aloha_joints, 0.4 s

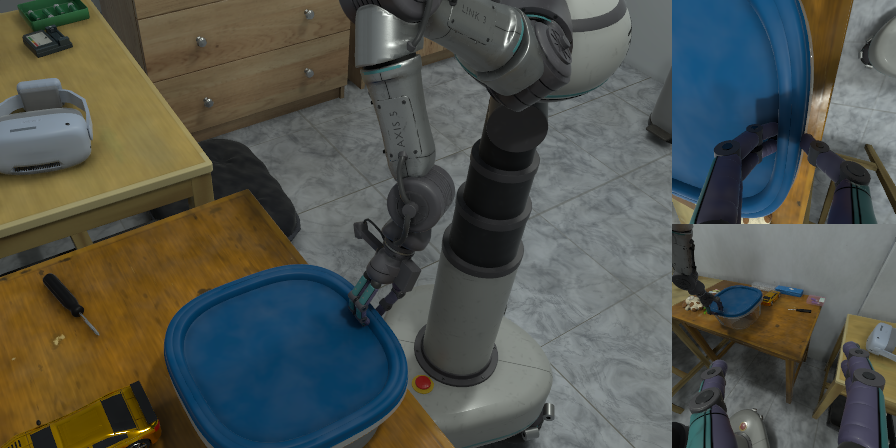R joints 146 65 52 137 -50 -20 69, 278 -60 346, 33 85 -41, 94 -33 6, 83, tips 0 -50 96, 8 49 97, -8 49 97. L joints 134 24 -61 131 -67 36 59, 153 437 117, 23 22 -95, -67 -67 -32, 14, tips 0 17 95, 8 -9 97, -8 -9 97. Torso joints 302. Camera 92 963 760, 14 -71 -69, -97 -23 3
[2.333, 0.418, -1.057, 2.283, -1.167, 0.625, 1.032, 0.17, 0.000, 0.017, 0.095, 0.008, -0.009, 0.097, -0.008, -0.009, 0.097, 2.550, 1.138, 0.909, 2.388, -0.868, -0.354, 1.212, 1.00, 0.000, -0.050, 0.096, 0.008, 0.049, 0.097, -0.008, 0.049, 0.097, 0.302]

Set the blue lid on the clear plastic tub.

[2.359, 0.432, -1.044, 2.228, -1.313, 0.551, 1.171, 0.00, 0.000, -0.003, 0.086, 0.008, 0.008, 0.088, -0.008, 0.008, 0.088, 2.549, 1.137, 0.909, 2.388, -0.868, -0.354, 1.212, 1.00, 0.000, -0.050, 0.096, 0.008, 0.049, 0.097, -0.008, 0.049, 0.097, 0.302]
